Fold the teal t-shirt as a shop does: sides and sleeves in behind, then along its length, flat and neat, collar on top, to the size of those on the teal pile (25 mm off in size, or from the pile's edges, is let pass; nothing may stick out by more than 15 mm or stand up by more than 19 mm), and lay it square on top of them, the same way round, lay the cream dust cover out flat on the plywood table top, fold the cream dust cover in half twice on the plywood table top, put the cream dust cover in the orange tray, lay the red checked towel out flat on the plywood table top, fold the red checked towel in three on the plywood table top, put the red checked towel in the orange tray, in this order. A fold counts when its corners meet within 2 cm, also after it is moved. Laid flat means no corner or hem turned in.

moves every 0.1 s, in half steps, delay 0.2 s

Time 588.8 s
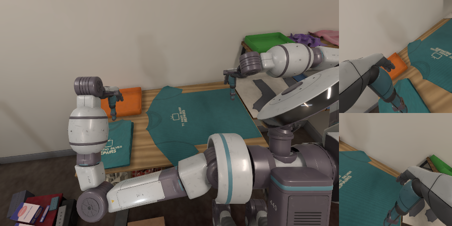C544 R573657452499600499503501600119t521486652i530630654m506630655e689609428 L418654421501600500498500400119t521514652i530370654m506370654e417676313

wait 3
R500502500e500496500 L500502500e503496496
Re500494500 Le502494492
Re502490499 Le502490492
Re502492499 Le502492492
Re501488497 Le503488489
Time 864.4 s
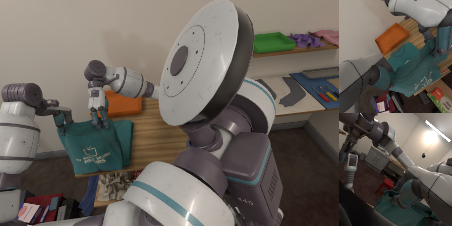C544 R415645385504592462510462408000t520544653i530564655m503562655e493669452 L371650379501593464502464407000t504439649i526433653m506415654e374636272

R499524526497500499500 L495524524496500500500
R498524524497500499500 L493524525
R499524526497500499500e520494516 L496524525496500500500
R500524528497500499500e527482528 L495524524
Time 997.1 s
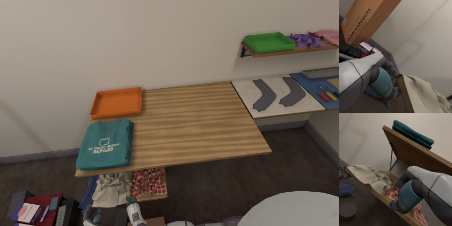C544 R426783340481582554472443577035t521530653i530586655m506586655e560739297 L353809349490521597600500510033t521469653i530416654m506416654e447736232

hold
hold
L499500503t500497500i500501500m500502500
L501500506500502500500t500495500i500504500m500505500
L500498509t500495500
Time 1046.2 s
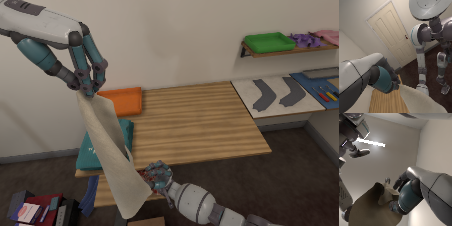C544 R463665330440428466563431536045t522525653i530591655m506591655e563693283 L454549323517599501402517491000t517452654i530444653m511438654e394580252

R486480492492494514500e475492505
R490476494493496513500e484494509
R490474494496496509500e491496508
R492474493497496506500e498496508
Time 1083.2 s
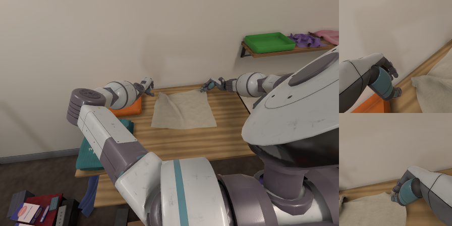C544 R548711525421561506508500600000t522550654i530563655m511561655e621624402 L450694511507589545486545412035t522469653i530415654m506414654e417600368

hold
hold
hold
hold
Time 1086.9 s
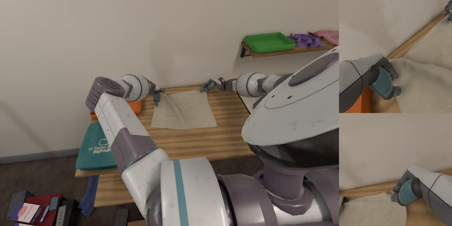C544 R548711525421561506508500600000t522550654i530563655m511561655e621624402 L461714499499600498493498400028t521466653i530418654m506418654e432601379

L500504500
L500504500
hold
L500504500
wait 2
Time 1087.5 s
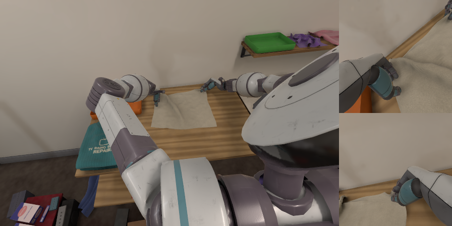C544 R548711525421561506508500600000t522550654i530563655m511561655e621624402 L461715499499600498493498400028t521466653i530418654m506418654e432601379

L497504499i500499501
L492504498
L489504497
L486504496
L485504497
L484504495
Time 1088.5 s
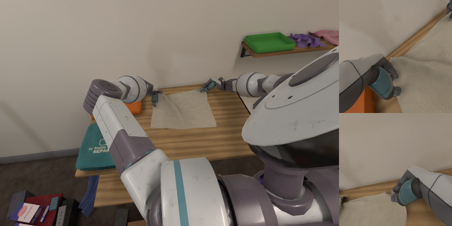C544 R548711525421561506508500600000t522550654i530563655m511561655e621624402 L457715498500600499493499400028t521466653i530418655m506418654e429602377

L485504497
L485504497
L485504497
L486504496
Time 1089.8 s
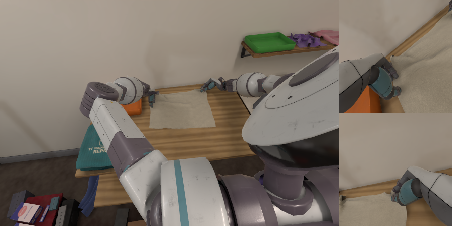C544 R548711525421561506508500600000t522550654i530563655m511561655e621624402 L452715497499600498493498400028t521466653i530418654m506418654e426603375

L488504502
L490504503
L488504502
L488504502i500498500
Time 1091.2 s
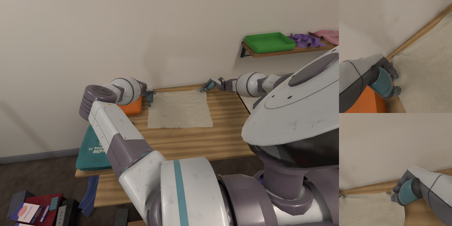C544 R548711525421561506508500600000t522550654i530563655m511561655e621624402 L448713498499600498493498400022t521463653i530421655m506421654e423606373

L516480512509498500500t501491498i500506498m500503499e495496496
L527486519512500498500t500499500i500501500m500501500e496506497
L533490523512500498500t500499500i500502500e505508504
L537490530512498498500t501490497i500507498m500504499
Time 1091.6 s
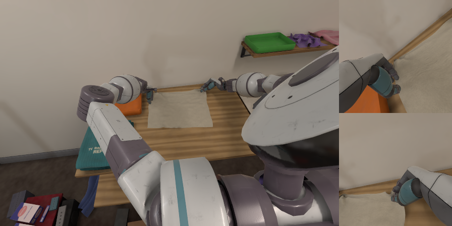C544 R548711525421561506508500600000t522550654i530563655m511561655e621624402 L450708500500600502494502400012t522457652i530427654m506425654e423605373

L543488536513498499500t500501500i500499500m500501500
L544494537512498500500t500502501
L542498538512498500500t499506502
L539498540513498499500
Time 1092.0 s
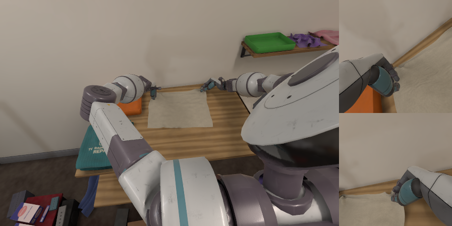C544 R548711525421561506508500600000t522550654i530563655m511561655e621624402 L458706506501599511495511401006t522454652i530429654m506427654e427606376

L531500540513498499500e532514521
L526500543511498499500e537516521
L520500544511500499500e537520521
L517506548512500500500e542528522
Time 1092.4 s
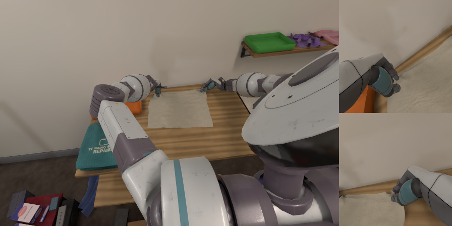C544 R548711525421561506508500600000t522550654i530563655m511561655e621624402 L465706515501598519496519402012t521458653i530426654m506426654e434609380

L512510550510500501500
L510514547509500500500
L505516541509500500500
L501526527507500501500
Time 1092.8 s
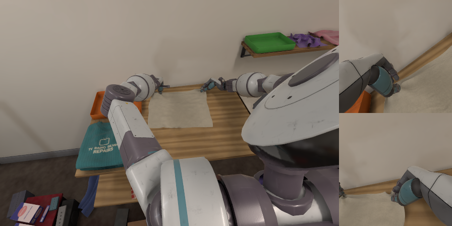C544 R548711525421561506508500600000t522550654i530563655m511561655e622624402 L468707525501597525496525403012t521458653i530426654m506426654e443614385

L499526519e524546502
L499528510
L496522505
L497512504
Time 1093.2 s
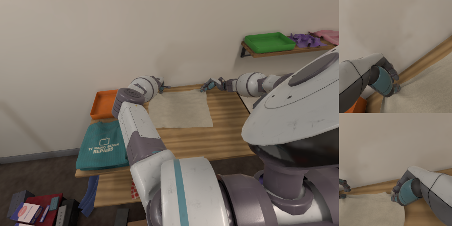C544 R548711525421561506508500600000t522550654i530563655m511561655e621624402 L469711530501596528496528404012t521458653i530426654m506426654e449623386

hold
hold
hold
L497502499
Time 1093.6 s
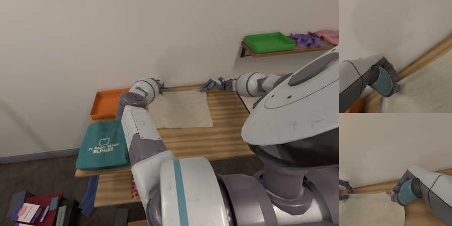C544 R548711525421561506508500600000t522550654i530563655m511561655e621624402 L469714530501596529496529404012t521458653i530426654m506426654e450624386

L493502499
L487502501
L480502502
L476502502502498499500
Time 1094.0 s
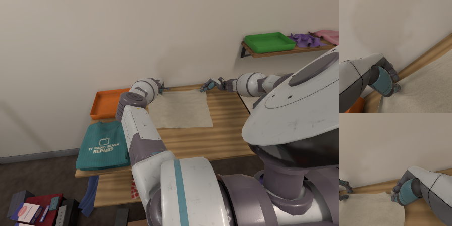C544 R548711525421561506508500600000t522550654i530563655m511561655e621624402 L467714530501596529496529404012t522458653i530426654m506426654e450624386

L473502501
L472502500
L472502500501500502500
L473502501
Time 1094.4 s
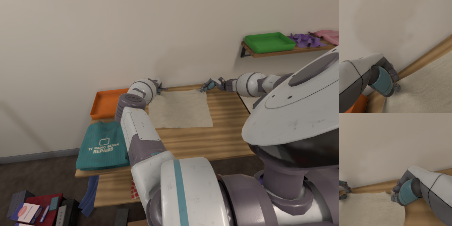C544 R548711525421561506508500600000t522550654i530563655m511561655e621624402 L463714530502596529497529404012t522458653i530426654m506426654e448626385

L471502502t498501500
L471502502
L473502501
L474500503t498502501
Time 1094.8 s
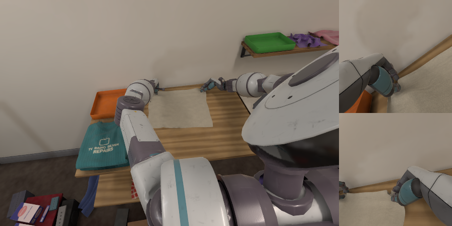C544 R548711525421561506508500600000t522550654i530563655m511561655e621624402 L457714530501596529497529404011t522457653i530426654m506426654e447628384

L474500503t498502501
L473502501
L471502502
L471502502
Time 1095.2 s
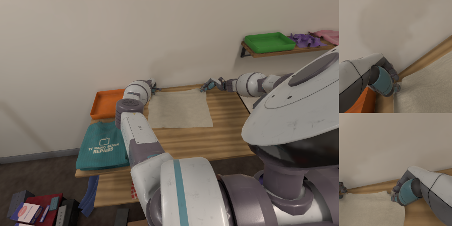C544 R548711525421561506508500600000t522550654i530563655m511561655e621624402 L452714531501596529497529404012t521458653i530426654m506426654e447631383

L471502502t499502500
L470502501
L470500501
L473500501
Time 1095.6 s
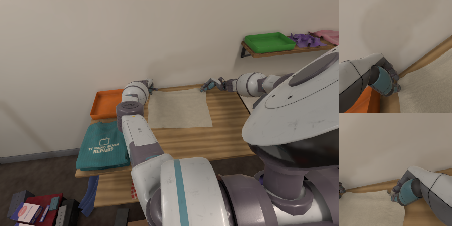C544 R548711525421561506508500600000t522550654i530563655m511561655e621624402 L446714531501596529497529404012t521458653i530426654m506426654e447634383

L475500500
L477500499t500501500
L478498498t501500500
L482492496
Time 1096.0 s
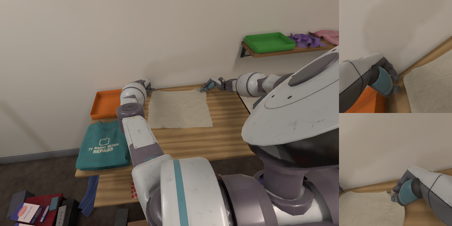C544 R548711525421561506508500600000t522550654i530563655m511561655e621624402 L441714531501596529497529404013t520459653i530426654m506426654e448636382

L483484494t501499500
L485478490e456470488
L486474487e454464487
L491474484e454466484
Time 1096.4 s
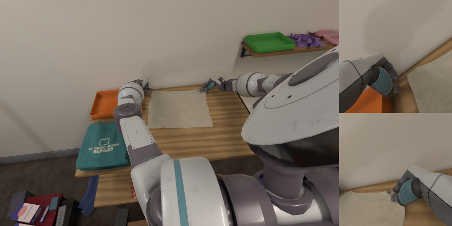C544 R548711525421561506508500600000t522550654i530563655m511561655e621624402 L437711530501596530497530405013t521459653i530426654m506426654e443633381

L496476484e458470487
L498482485497500499500e468470488
L501482486496500500500
L502480487496500500500
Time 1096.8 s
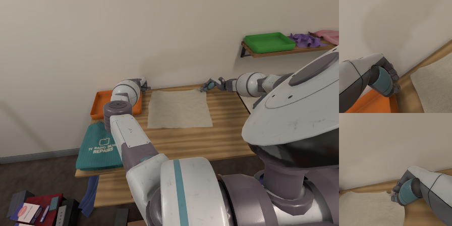C544 R547711525421561506507500600000t522550654i530563655m511561655e621624402 L436707527501596529497529404013t521459653i530426654m506426654e435626378

L504480486495500498500
L505484484495500498500
L505482484494500501500
L505482484494502501500
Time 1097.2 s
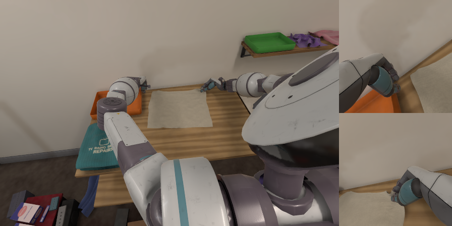C544 R548711525421561506508500600000t522550654i530563655m511561655e621624402 L437703524501596526497526404013t521459653i530426654m506426654e431621377

L508482482495502498500
L508482482495500498500
L510484481496500500500
L513482481496500500500
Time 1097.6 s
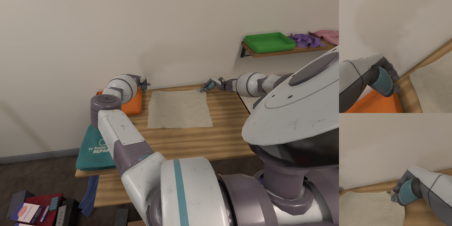C544 R548711525421561506508500600000t522550654i530563655m511561655e621624402 L438699520501597523497523403013t521459653i530426654m506426654e427615375

L513486479493500499500
L514484481
L515488482496500500500e491472496
L513492486
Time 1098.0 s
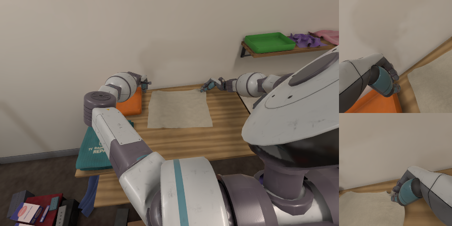C544 R548711525421561506508500600000t522550654i530563655m511561655e621624402 L440696516501598519497519402013t521459653i530426654m506426654e423610373

L509492492497500499500
L504498495
hold
hold
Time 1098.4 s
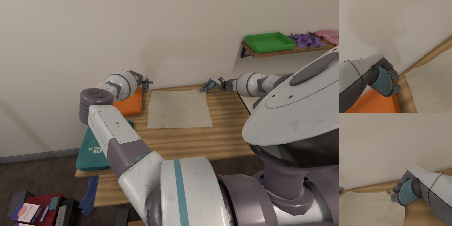C544 R548711525421561506508500600000t522550654i530563655m511561655e621624402 L442694514501598518497518402013t521459653i530426654m506426654e423607373

hold
R501500502
R502500503
R503502505
R504504507
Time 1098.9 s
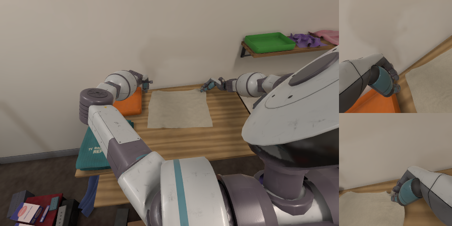C544 R548711525421561506508500600000t522550654i530563655m511561655e621624402 L442694514501598518497518402013t521459653i530426654m506426654e422607373

R505504509e491512500
R504504511e488516500
R506504510e486516499
R505504509e486512499
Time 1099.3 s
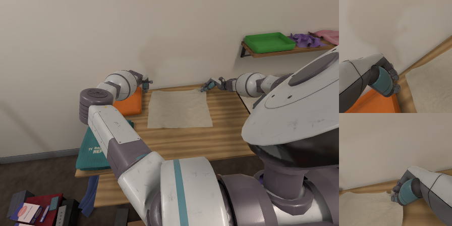C544 R549711527421561506508500600000t522550654i530563655m511561655e619626402 L442695514501598518497518402013t521459653i530426654m506426654e422607373

R504502507e488508500
R502504503e491508500
Re496502500
hold
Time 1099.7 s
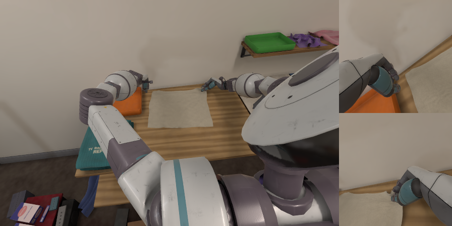C544 R549712528421561506507500600000t522550654i530563655m511561655e616628401 L442695514501598518497518402013t521459653i530426654m506426654e422607373

R500500500499500498500
hold
hold
hold
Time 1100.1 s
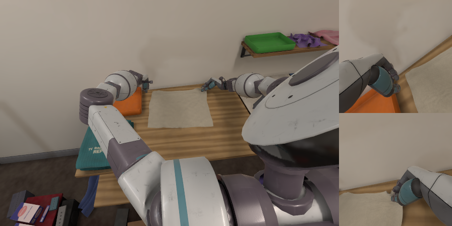C544 R549712529421562506507500600000t522550654i530563655m511561655e616628402 L442694514501598518497518402013t521459653i530426654m506426654e423607373

R504502503t504538481
R506502503t503527488i499486494m496495496
R509502504501500502500t500503497i499502499m496507499
R510500506t499487499i499516500m497517500e505512497
R515500506t499483500i498518499m499516500e505514497
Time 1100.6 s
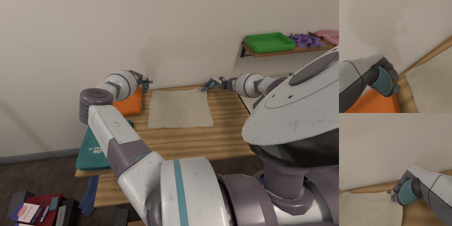C544 R550712529422562506507500600000t522550653i531564655m508561654e615629401 L442694514501598518497518402013t521459653i530426654m506426654e423607373

R517500506t500482501i499517499m499516501e503512496
R518498508t500493501i500506500
R517500506m499504500
R517498506
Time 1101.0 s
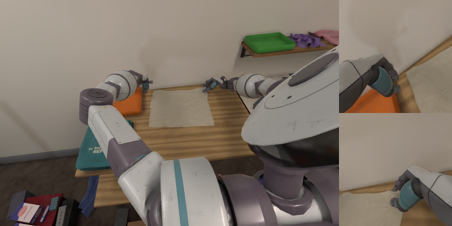C544 R553712530421561506507500600027t521534653i529583654m506580654e615632401 L442694514501598518497518402013t521459653i530426654m506426654e422607373

R520498507t500501500i500499500m500499500
R519498505i500499500
R516498505
R519498505
